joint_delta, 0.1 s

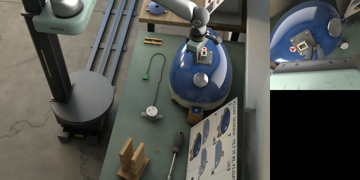R joints 30 58 21 57 -21 65 11, 693 -245 225, 6 -3 -100, -37 -93 1, 14. Torso joints 583. Camera 680 -1315 1399, -14 59 -80, 98 19 -4

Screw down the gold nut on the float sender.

R510536545441469569253500
